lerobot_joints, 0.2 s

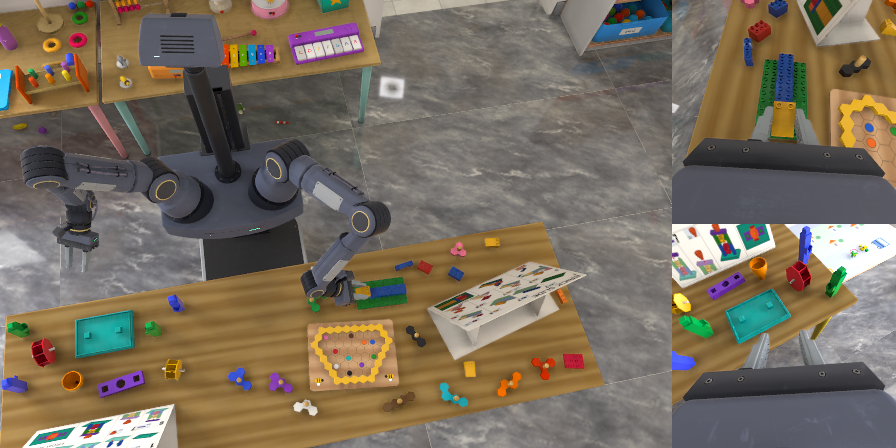R joints 52 22 -41 137 111 57 14, 216 -505 945, 66 -30 -68, -42 -91 0, 42. L joints 30 66 22 107 69 -84 164, 415 385 819, 3 74 -67, 100 -4 0, 31. Torso joints 588. Base. Camera 921 157 2579, -40 10 -91, 18 98 2
{"right_j1.pos": 52.5, "right_j2.pos": 21.6, "right_j3.pos": -40.6, "right_j4.pos": 137.1, "right_j5.pos": 110.8, "right_j6.pos": 56.8, "right_j7.pos": 13.6, "right_grip.pos": 39, "left_j1.pos": 30.5, "left_j2.pos": 66.2, "left_j3.pos": 21.9, "left_j4.pos": 107.0, "left_j5.pos": 69.2, "left_j6.pos": -83.7, "left_j7.pos": 163.7, "left_grip.pos": 28, "t1.pos": 587.8, "forward.pos": 0.0, "left.pos": 0.0, "turn_left.pos": 0.0}

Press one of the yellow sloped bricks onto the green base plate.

{"right_j1.pos": 52.5, "right_j2.pos": 21.6, "right_j3.pos": -40.6, "right_j4.pos": 137.1, "right_j5.pos": 110.8, "right_j6.pos": 56.8, "right_j7.pos": 13.6, "right_grip.pos": 39, "left_j1.pos": 30.5, "left_j2.pos": 68.0, "left_j3.pos": 21.3, "left_j4.pos": 105.5, "left_j5.pos": 68.8, "left_j6.pos": -83.5, "left_j7.pos": 164.3, "left_grip.pos": 0, "t1.pos": 587.8, "forward.pos": 0.0, "left.pos": 0.1, "turn_left.pos": 0.0}
